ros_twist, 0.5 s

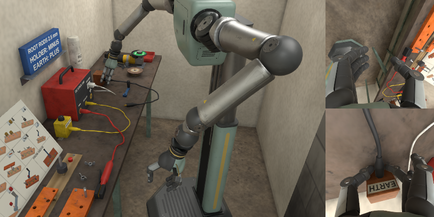R 457 -597 43, 30 10 -95, 27 95 18, 24, tips 0 -22 144, 23 78 145, 0 20 146, -23 78 146. L 305 470 142, 32 -12 -94, 93 -12 34, 51, tips 0 36 145, 23 -35 146, 0 -34 147, -23 -33 147. Base. Camera 463 1185 900, -18 -83 -53, -98 20 3

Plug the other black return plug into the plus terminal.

right_twist: {linear: {x: -0.056, y: 0.027, z: 0.055}, angular: {x: 0.02, y: -0.04, z: -0.03}}
right_gripper: {position: 0.037}
right_thumb: {thumb_x: 0.000, thumb_y: -0.007, thumb_z: 0.001}
right_index: {index_x: 0.000, index_y: 0.037, index_z: -0.022}
right_middle: {middle_x: 0.000, middle_y: 0.011, middle_z: 0.002}
right_ring: {ring_x: 0.000, ring_y: 0.042, ring_z: -0.026}
left_twist: {linear: {x: 0.000, y: 0.000, z: 0.000}, angular: {x: 0.00, y: 0.00, z: 0.00}}
left_gripper: {position: 0.052}
left_thumb: {thumb_x: 0.000, thumb_y: 0.000, thumb_z: 0.000}
left_index: {index_x: 0.000, index_y: 0.000, index_z: 0.000}
left_middle: {middle_x: 0.000, middle_y: 0.000, middle_z: 0.000}
left_ring: {ring_x: 0.000, ring_y: 0.000, ring_z: 0.000}
cmd_vel: {linear: {x: 0.000, y: 0.000}, angular: {z: 0.000}}
